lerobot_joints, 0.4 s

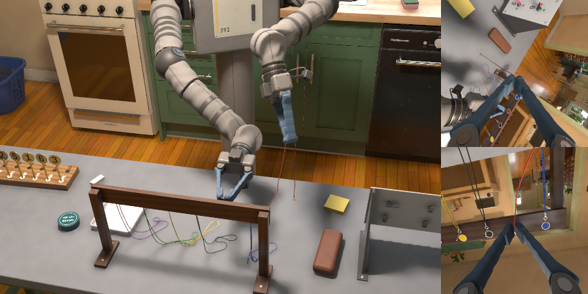R joints 87 9 -122 54 31 -80 -38, 875 -205 1022, 91 -42 -4, 42 91 0, 1. L joints 105 -1 -104 50 97 -78 -6, 802 -13 1127, 67 5 -74, 74 6 67, 0. Camera 1907 -356 1965, -79 12 -60, 18 98 -5
{"right_j1.pos": 86.6, "right_j2.pos": 9.2, "right_j3.pos": -121.8, "right_j4.pos": 53.6, "right_j5.pos": 31.1, "right_j6.pos": -80.2, "right_j7.pos": -38.1, "right_grip.pos": 1, "left_j1.pos": 105.5, "left_j2.pos": -0.9, "left_j3.pos": -104.3, "left_j4.pos": 49.9, "left_j5.pos": 97.0, "left_j6.pos": -77.8, "left_j7.pos": -6.2, "left_grip.pos": 0}

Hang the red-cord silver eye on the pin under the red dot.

{"right_j1.pos": 85.7, "right_j2.pos": 7.9, "right_j3.pos": -122.2, "right_j4.pos": 50.1, "right_j5.pos": 30.3, "right_j6.pos": -77.6, "right_j7.pos": -38.8, "right_grip.pos": 0, "left_j1.pos": 105.5, "left_j2.pos": -0.9, "left_j3.pos": -104.3, "left_j4.pos": 49.9, "left_j5.pos": 97.0, "left_j6.pos": -77.7, "left_j7.pos": -6.2, "left_grip.pos": 0}
